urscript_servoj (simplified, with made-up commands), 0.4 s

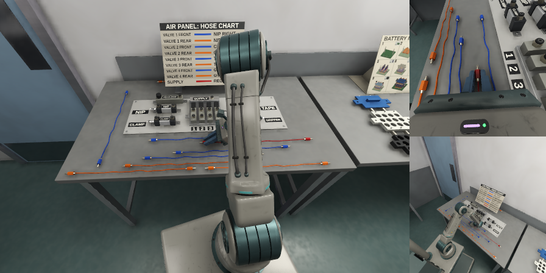R joints 9 40 -22 121 70 69 19, 478 -31 19, 18 74 -65, 97 -24 0, 13. Torso joints 499. Base. Camera -2 127 656, 61 -19 -77, -30 -96 0
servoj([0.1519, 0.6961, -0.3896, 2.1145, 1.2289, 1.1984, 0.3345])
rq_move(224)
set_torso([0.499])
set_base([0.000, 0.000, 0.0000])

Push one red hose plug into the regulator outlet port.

servoj([-0.0122, 0.4362, -0.4507, 2.0684, 0.9674, 1.2027, 0.6519])
rq_move(255)
